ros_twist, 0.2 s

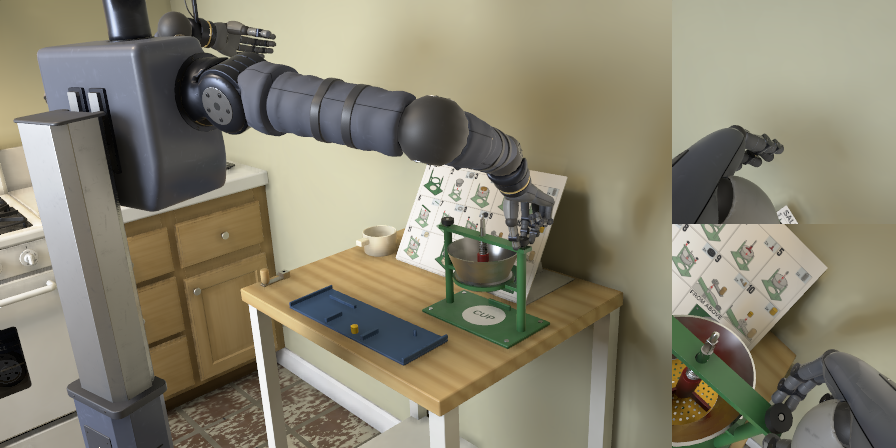R 494 -515 208, 0 0 -100, 99 -12 0, 28, tips 15 25 124, 24 68 126, 6 69 125, -10 41 66, -21 39 60. L 516 115 610, 59 -79 -19, -77 -62 16, 96, tips 15 12 123, 21 -106 124, 4 -106 125, -13 -107 122, -28 -104 102. Base. Camera -670 -989 693, 74 59 -33, 60 -80 -8

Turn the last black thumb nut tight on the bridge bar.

right_twist: {linear: {x: -0.001, y: 0.005, z: -0.001}, angular: {x: 0.00, y: 0.00, z: -0.83}}
right_gripper: {position: 0.005}
right_thumb: {thumb_x: 0.000, thumb_y: 0.020, thumb_z: 0.000}
right_index: {index_x: 0.000, index_y: -0.004, index_z: 0.005}
right_middle: {middle_x: 0.000, middle_y: -0.020, middle_z: 0.000}
right_ring: {ring_x: 0.000, ring_y: 0.000, ring_z: 0.000}
right_little: {little_x: 0.000, little_y: 0.000, little_z: 0.000}
left_twist: {linear: {x: 0.000, y: 0.000, z: 0.000}, angular: {x: 0.00, y: 0.00, z: 0.00}}
left_gripper: {position: 0.096}
left_thumb: {thumb_x: 0.000, thumb_y: 0.000, thumb_z: 0.000}
left_index: {index_x: 0.000, index_y: 0.000, index_z: 0.000}
left_middle: {middle_x: 0.000, middle_y: 0.000, middle_z: 0.000}
left_ring: {ring_x: 0.000, ring_y: 0.000, ring_z: 0.000}
left_little: {little_x: 0.000, little_y: 0.000, little_z: 0.000}
cmd_vel: {linear: {x: 0.000, y: 0.000}, angular: {z: 0.00}}
